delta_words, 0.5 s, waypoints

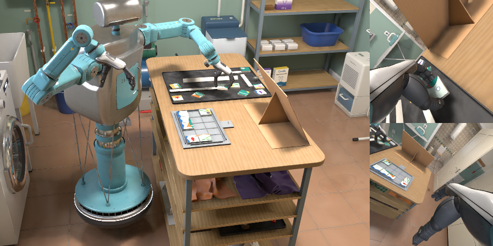R -243 688 1411, 0 100 0, 100 0 -5, 96, tips 15 -12 123, 21 106 124, 4 106 125. L 225 979 2026, -6 100 0, -100 -6 0, 50, tips 16 -13 124, 24 -78 125, 7 -78 125. Base. Camera 1050, 1 52 86, 100 -2 0

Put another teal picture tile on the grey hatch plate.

R right 1 away 1 tipaway 0 L right 0 tipaway 0 close 15t501489499i500505500m500505499 B466562344
